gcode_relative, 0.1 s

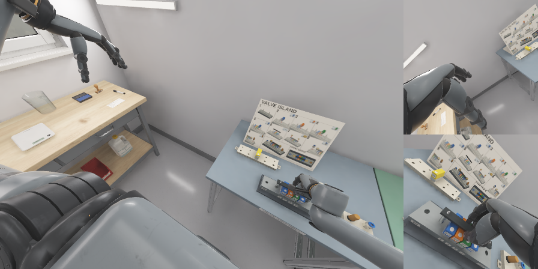R 540 -213 97, 2 -2 -100, 100 -1 2, 16, tips 17 30 123, 25 63 125, 6 63 125, -14 43 56. L 329 509 553, 0 0 -100, -100 0 0, 96, tips 17 13 122, 29 -106 123, 6 -107 125, -18 -107 121. Base. Camera 118 41 720, 58 35 -73, 51 -86 0

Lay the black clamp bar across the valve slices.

T1 G91 G1 X0.0 Y0.0 Z0.0 A0.0 B0.0 C0.0 S18.3
T1 M100 (thumb) 0.0 -1.5 0.1
